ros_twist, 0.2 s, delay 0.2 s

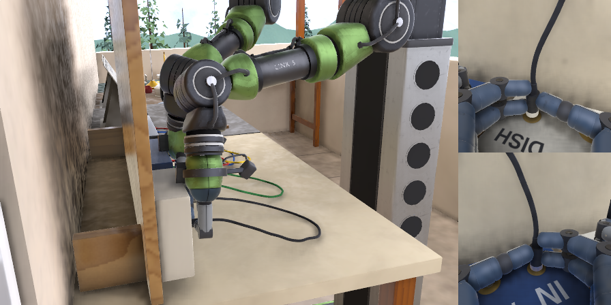R 432 174 63, 5 39 -92, -8 92 39, 5, tips 0 -10 127, 12 11 131, -12 13 131. L 432 272 63, 6 -34 -94, 6 94 -34, 5, tips 0 10 126, 12 -11 130, -12 -13 130. Base. Camera 549 920 395, -25 -92 -30, -96 27 -3

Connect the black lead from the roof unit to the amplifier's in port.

right_twist: {linear: {x: 0.007, y: -0.003, z: 0.005}, angular: {x: 0.00, y: -0.01, z: 0.00}}
right_gripper: {position: 0.000}
right_thumb: {thumb_x: 0.000, thumb_y: 0.000, thumb_z: 0.000}
right_index: {index_x: 0.000, index_y: 0.000, index_z: 0.000}
right_middle: {middle_x: 0.000, middle_y: 0.000, middle_z: 0.000}
left_twist: {linear: {x: 0.006, y: 0.001, z: -0.001}, angular: {x: 0.00, y: 0.00, z: 0.00}}
left_gripper: {position: 0.000}
left_thumb: {thumb_x: 0.000, thumb_y: 0.000, thumb_z: 0.000}
left_index: {index_x: 0.000, index_y: 0.000, index_z: 0.000}
left_middle: {middle_x: 0.000, middle_y: 0.000, middle_z: 0.000}
cmd_vel: {linear: {x: 0.000, y: 0.000}, angular: {z: 0.00}}
